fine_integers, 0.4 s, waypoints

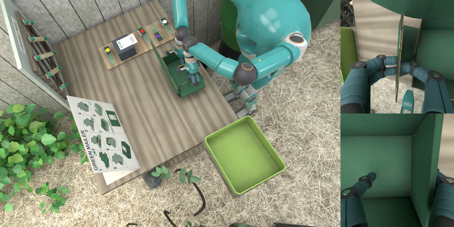R 516 -138 34, 22 -4 -98, 0 -100 4, 87, tips 0 -53 146, 12 52 147, -12 51 146. L 527 85 121, 16 37 -92, -2 -93 -37, 0, tips 0 9 130, 12 -6 130, -12 -6 130. Base. Camera 817 658 1254, -9 -39 -92, -89 45 -11
51649,-13762,3406,30862,68,3407,8746,0,-5307,14569,1152,5180,14662,-1151,5118,14627,52725,8498,12123,-27519,678,-2155,0,0,884,13042,1152,-560,12975,-1151,-586,12972,0,0,0

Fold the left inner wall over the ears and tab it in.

51259,-15804,2677,30178,-68,3013,8606,0,-5199,14575,1152,5128,14662,-1151,5126,14625,52719,8471,11978,-27563,670,-2136,0,0,-818,11740,1152,1140,11875,-1151,822,12006,0,2,0
